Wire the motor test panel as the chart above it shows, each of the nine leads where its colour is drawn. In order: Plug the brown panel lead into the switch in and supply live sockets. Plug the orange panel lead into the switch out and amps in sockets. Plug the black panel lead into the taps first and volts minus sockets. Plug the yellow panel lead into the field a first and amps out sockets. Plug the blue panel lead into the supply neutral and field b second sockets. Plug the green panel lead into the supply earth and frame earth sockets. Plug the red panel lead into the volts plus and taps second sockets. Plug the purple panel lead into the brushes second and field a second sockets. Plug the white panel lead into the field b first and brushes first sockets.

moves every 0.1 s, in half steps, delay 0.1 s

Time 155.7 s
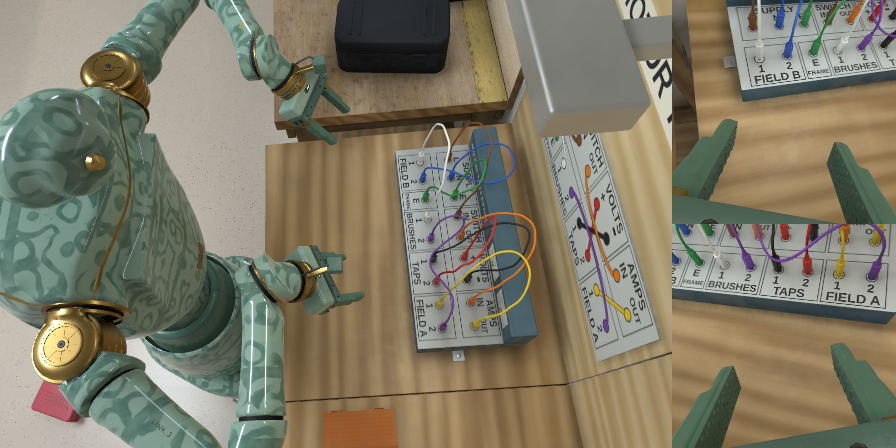C567 R487731319558577524539500408070e449688233 L483729401561576477465500406070e412691475

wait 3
R496498499
hold
R498498498
hold
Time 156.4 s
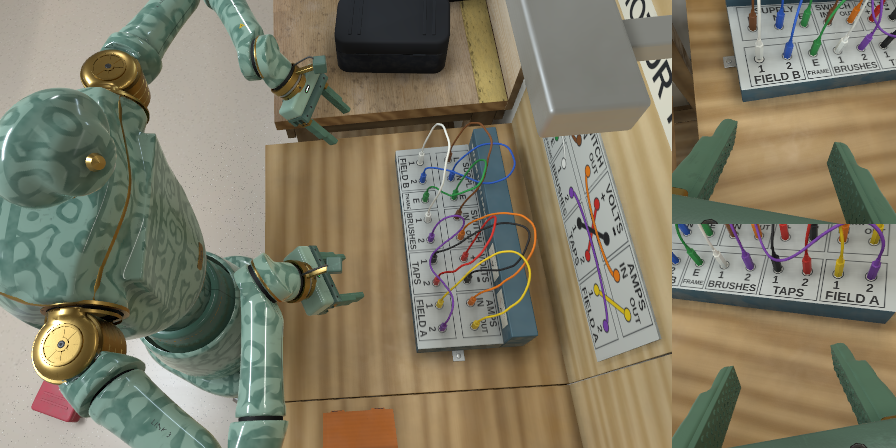C567 R487731319558577524539500408070e448688233 L483729401561576477465500406070e412691475

hold
L514506503500500500460
L533514506500500498460
L557526509499502496464e518508491
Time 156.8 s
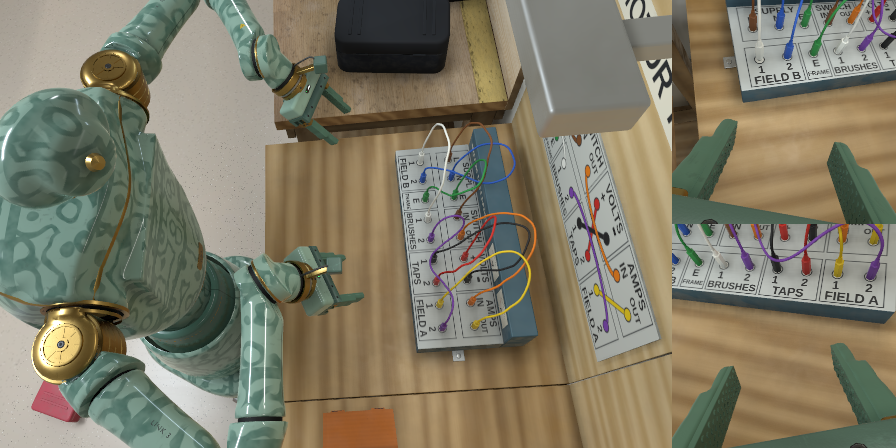C567 R487731319558577524539500408070e448688233 L485730401562575477465500406049e414692474

L577534513497502495500
L585538514497502495500
L586542510497502493500
L573542502
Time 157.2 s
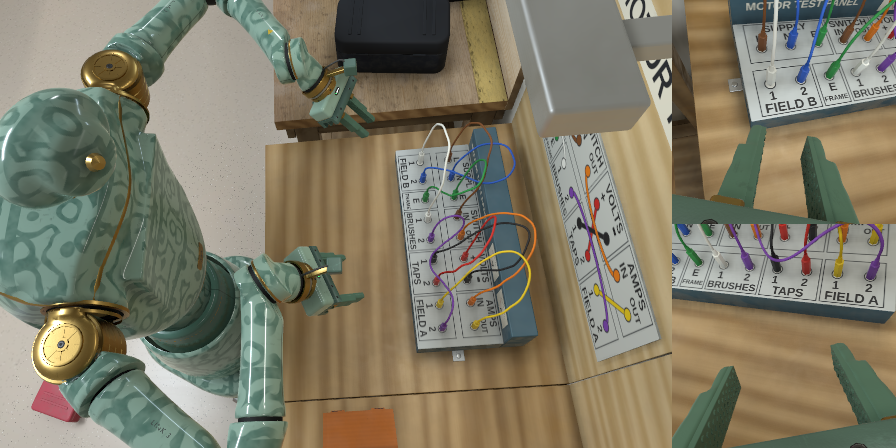C567 R487731319558578524539500408070e448688233 L502738404563573475464499407028e420696471

L558544495
L547544489500500498500
L541544486
L538540485
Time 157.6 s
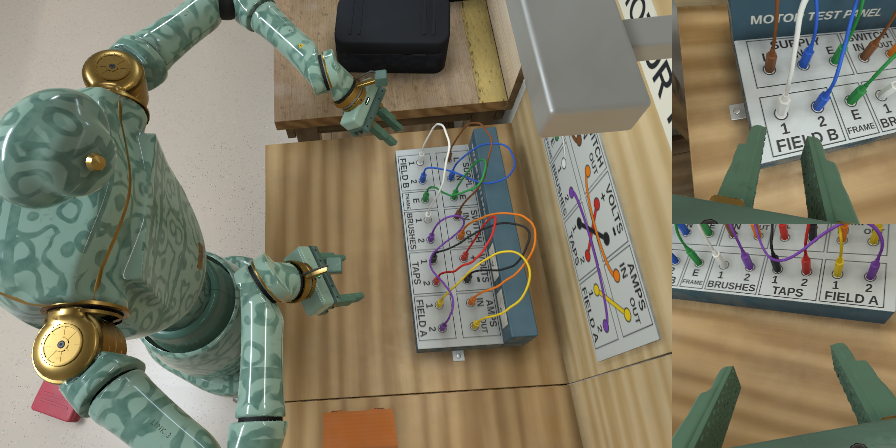C567 R487731319558578524539500408070e448688233 L515748402564572474463500407028e428702465

L533534486498500498500
L523524488
L513514494
L505504497
